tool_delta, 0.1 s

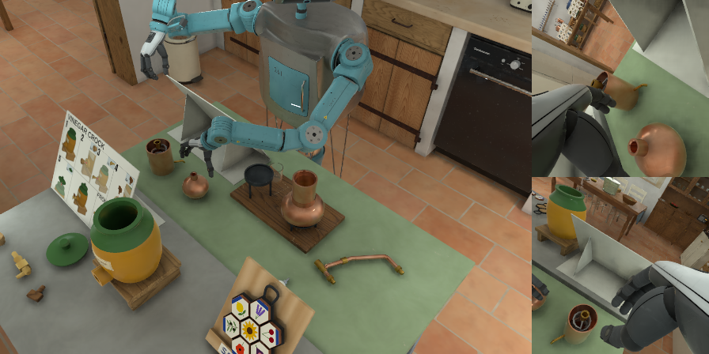R -362 834 1340, 19 96 -19, -69 -1 -73, 28, tips 15 25 124, 22 69 125, 4 68 125. L -232 1053 1114, -18 97 -18, 71 0 -71, 96, tips 15 23 117, 21 -117 118, 4 -117 119. Base. Camera 1184, 0 71 71, 100 0 0

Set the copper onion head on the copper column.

R501500500500500500501t500500500m500500500 L501494504500501499500t500501500i500500500m500500499 B500500500
